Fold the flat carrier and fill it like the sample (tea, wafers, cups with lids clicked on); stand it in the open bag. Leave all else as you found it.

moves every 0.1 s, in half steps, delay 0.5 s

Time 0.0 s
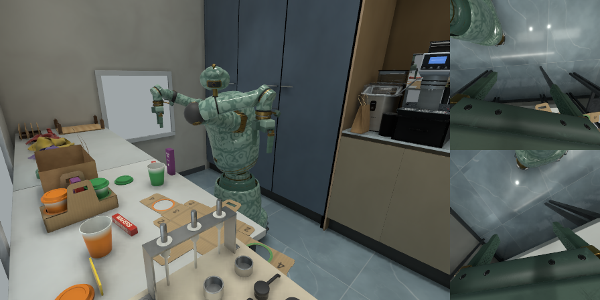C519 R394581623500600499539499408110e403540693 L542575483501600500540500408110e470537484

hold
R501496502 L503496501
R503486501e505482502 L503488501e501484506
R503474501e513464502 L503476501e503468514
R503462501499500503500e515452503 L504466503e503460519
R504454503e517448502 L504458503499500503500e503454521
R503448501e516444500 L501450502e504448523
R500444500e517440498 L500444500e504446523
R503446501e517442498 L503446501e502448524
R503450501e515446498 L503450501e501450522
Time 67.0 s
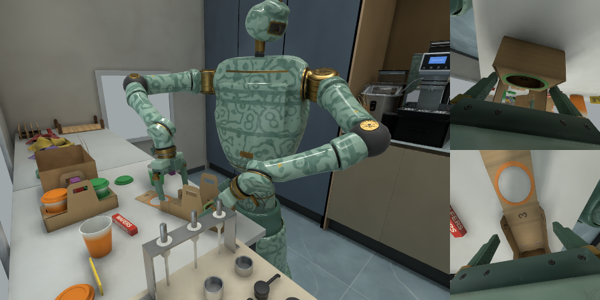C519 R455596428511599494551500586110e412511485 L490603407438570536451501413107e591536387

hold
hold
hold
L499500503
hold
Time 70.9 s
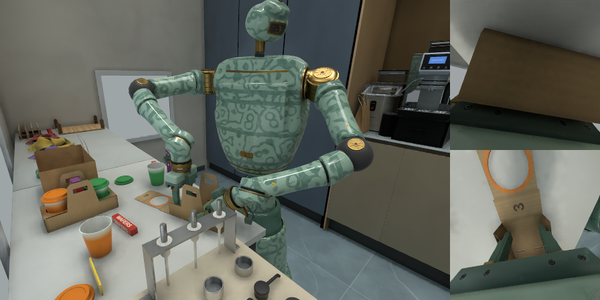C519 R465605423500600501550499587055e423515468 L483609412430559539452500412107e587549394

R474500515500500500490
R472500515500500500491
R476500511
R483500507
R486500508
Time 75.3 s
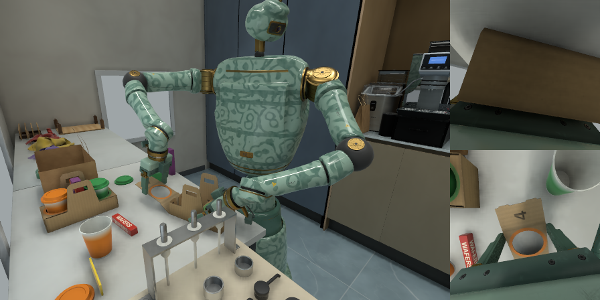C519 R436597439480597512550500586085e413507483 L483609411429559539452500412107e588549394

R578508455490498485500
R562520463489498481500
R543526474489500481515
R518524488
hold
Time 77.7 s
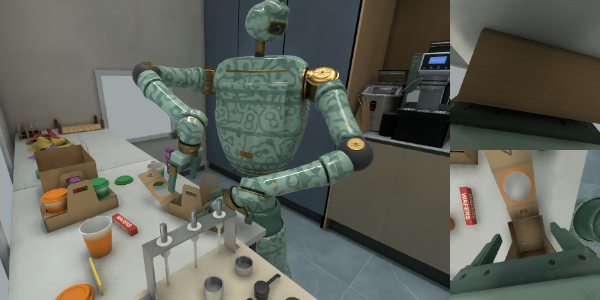C519 R465586423479597512550500587100e431501461 L483609411430559539452500412107e588549394

R424488544493592492500
R426492543494602494480
R427494542494604494500
R426496541494604494481
R428498540496602493500
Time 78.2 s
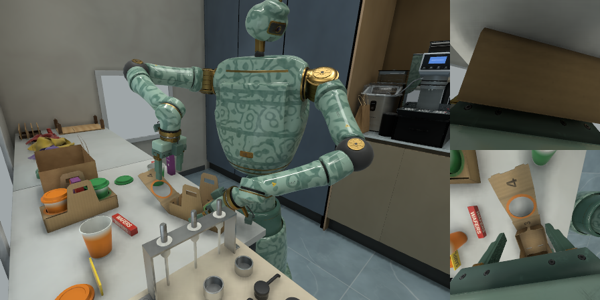C519 R451580431492599506562501579081e415498480 L483609411430560539452500412107e588549394

R433506535497594495495e488518573
R454546525498562496500
R481582511499530498500
R517570489497508495500
R545536473491502487517
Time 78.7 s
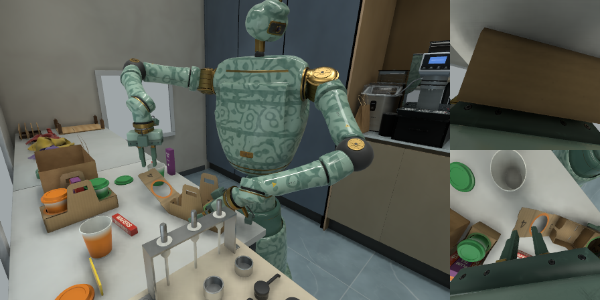C519 R430577443504600501600496497022e406496505 L483609411430559539452500412107e588549394

R559486465485500476500
R500500500500500500529 L500500500500500500500
hold
hold
hold
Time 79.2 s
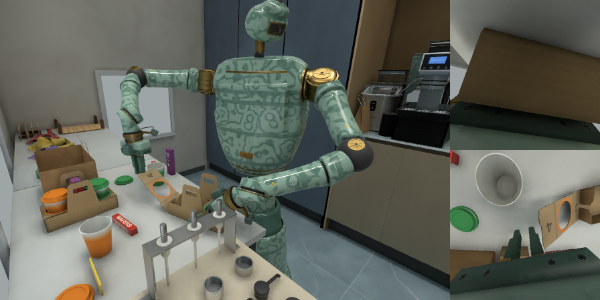C519 R422590447509600496586491450017e404504513 L483609411430560539452500412107e588549394

hold
L502498499
L507498496501500502500
L513498495502500504500
L516498496500500504500
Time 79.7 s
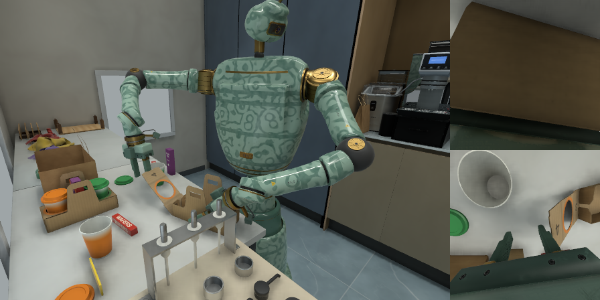C519 R424591445511599494585487450053e404505512 L483609411430560539452501412107e587549393

L515496494500500504500
R500500500 L510498497
hold
hold
hold
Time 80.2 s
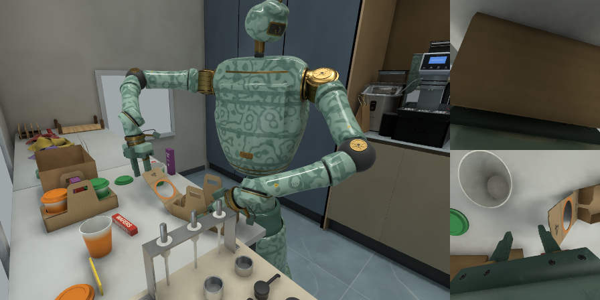C519 R424591445511599494586487450053e404505512 L485609410429559539452501412107e590550394

L501504502
L501510502
L501512502
L501512502
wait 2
R511496494493500488500
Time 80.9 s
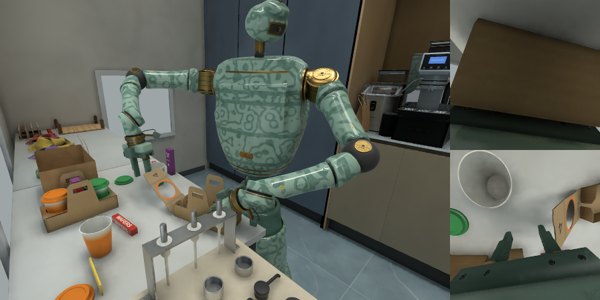C519 R424591445511599494586487450053e404505512 L487608410428557539452500412107e592550395

R525492488486498475500 L499512503
R541478479482498467500
R554462470481500465500
R560452464488500479500
R563448461
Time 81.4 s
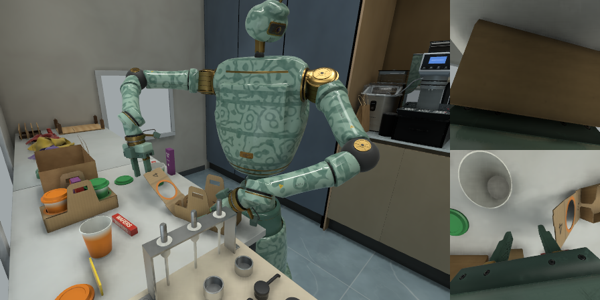C519 R424591445512599493586486450053e404505512 L487609410429559539452500412107e591550394

R568454458e506470449
R574466457
R578482455497500495500
R581496453493500488500
R581510453488500479500 L499510503
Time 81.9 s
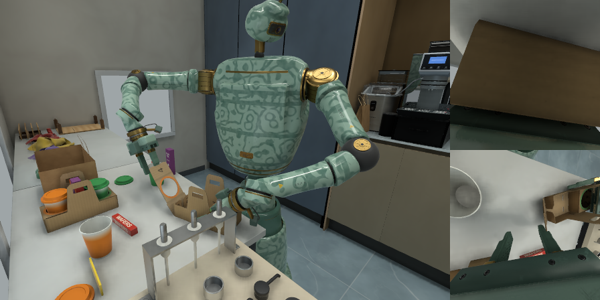C519 R437582439534592481580461455053e404507516 L487609410429559538452500412107e591549394

R581520453485500472497
R576530456482502467500
R571536459478502464493
R562536463477500462500
R554536470477500462500
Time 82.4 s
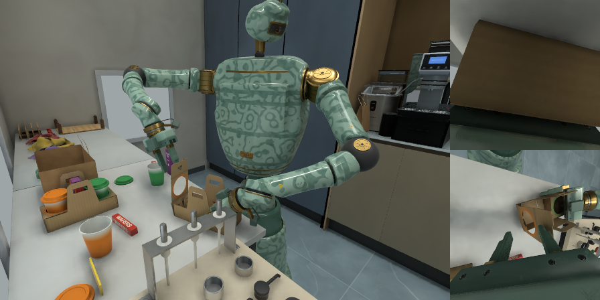C519 R458576427539589478578455456053e406503501 L487609410429559538452500412107e591549394

R540532478481502465500
R527526483485502472500
R513516491490500485500
R503506496495500496500
hold
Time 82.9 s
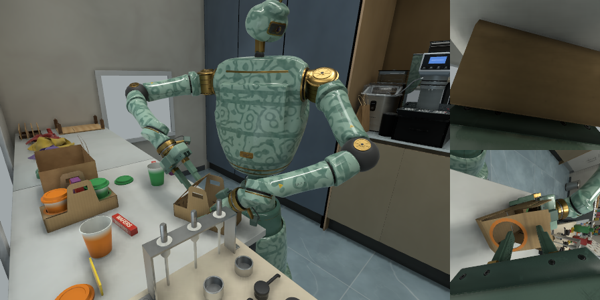C519 R477584416564568465559427467046e409520495 L487609410429559538452500412107e591549394

hold
hold
R505502493500502500492
R511502487500502500476
R508508489501500502500
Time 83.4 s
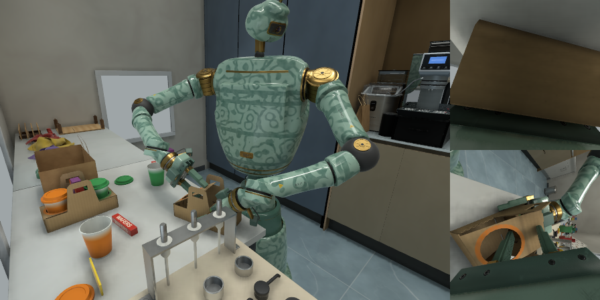C519 R482588413574553458546415474046e412536497 L487609409429559538452500412107e591549394

R502512492504500503490
R500514496506500506490e499484482
R498512496506502511492 L498510505
R498508496504502507493
hold
hold
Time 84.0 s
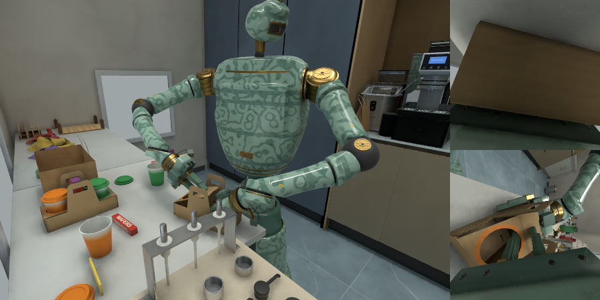C519 R483589412573554458547416474023e413536496 L487609409429559538452500412107e591549394

L498510505503502505500
hold
hold
hold
hold
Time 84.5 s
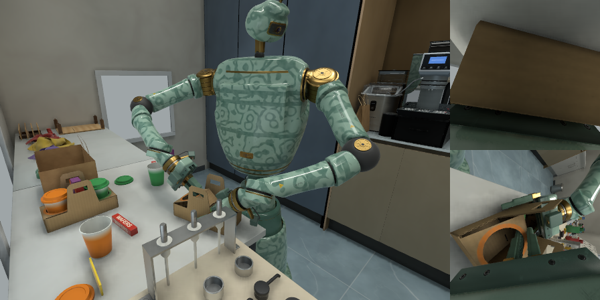C519 R483592412570558460551419471010e413533493 L487609409429559538453500412107e591549394

R496500497508500510500
R494500497514500522500
R494498497518500529500
R492500498519502535507
R492504498521502539500
R494506497521502539507
R495508496519502538500
R497512495519502538500
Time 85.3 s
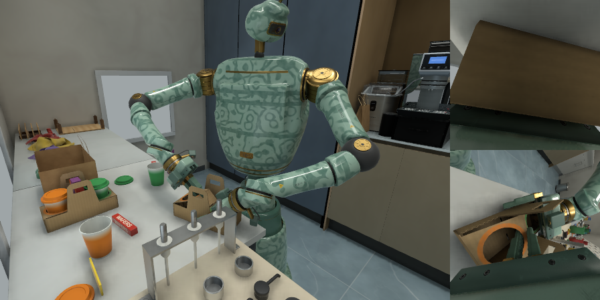C519 R483593412566565463557424468011e413528489 L487609409429559538453500412107e592549394

R497514495517502539500
R499518494517502539500e558474443
R501522493516502532500e554494452
R502524495512502525500
R502520495
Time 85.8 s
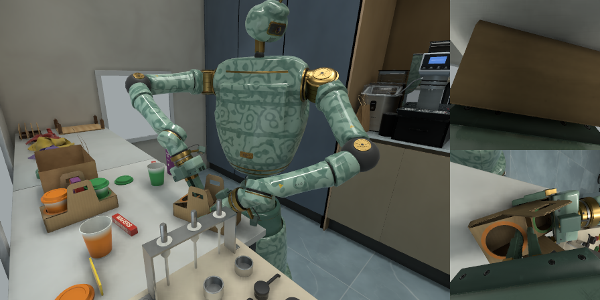C519 R482594412541588476577453457012e420509472 L487609409429559538453500412107e591549394

R502516495 L501512506
L501512506
hold
hold
R501502497
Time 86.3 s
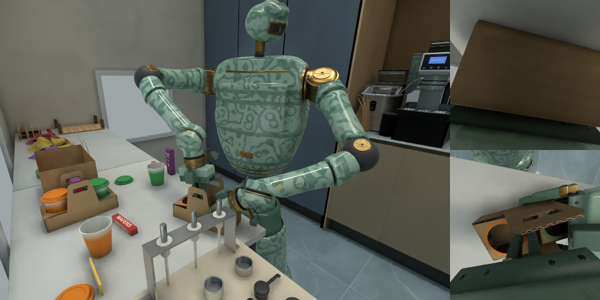C519 R482600412512599490586485451012e434503458 L487609409429559538453500412107e591549394

R501506497e495514503
R501510497e493522504
R499500498500500500500e500500500
R501500497
hold
hold
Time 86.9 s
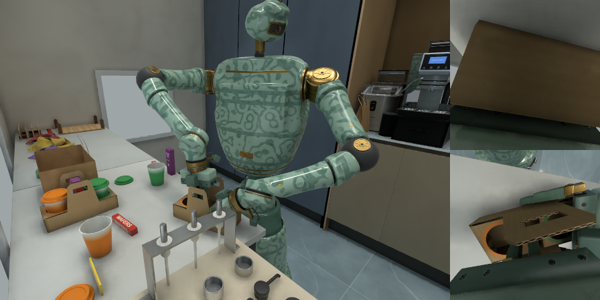C519 R482602412510599491586487451011e435504457 L487609409429559538453500412107e591549394

hold
hold
R501500497500502500505
R501500497501502502500
R501502497503502505500
